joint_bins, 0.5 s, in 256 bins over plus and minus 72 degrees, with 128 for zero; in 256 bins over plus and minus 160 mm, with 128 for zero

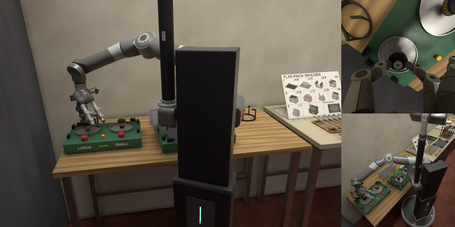R joints -65 73 49 55 -74 83 -166, 117 725 138, 0 -1 -100, -37 -93 1, 35, tips 0 -30 176, 30 125 157, 0 28 178, -30 125 157. Torso joints 908. Base. Camera -921 -193 656, 87 35 -36, 36 -93 -3

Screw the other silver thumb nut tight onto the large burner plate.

128 128 128 128 128 128 128 37 128 134 128 128 128 128 128 123 128 128 128 128 128 128 128 128
